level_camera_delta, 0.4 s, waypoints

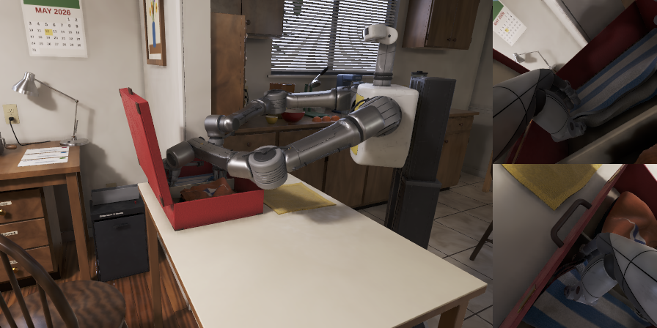R -115 481 1328, -26 88 39, 39 47 -79, 34, tips 14 26 134, 25 76 135, 7 75 135, -11 74 131. L -298 478 1234, -22 95 23, 42 31 -85, 35, tips 14 -25 134, 25 -77 135, 6 -76 135, -12 -73 131. Base. Camera 522, 1 30 95, 100 -3 0

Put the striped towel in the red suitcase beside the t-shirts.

R501499498500500500499t501501500i500499500m500500500r500501500 L502500498501500500497t500498500i500501501m500500500r500498500 B501500499
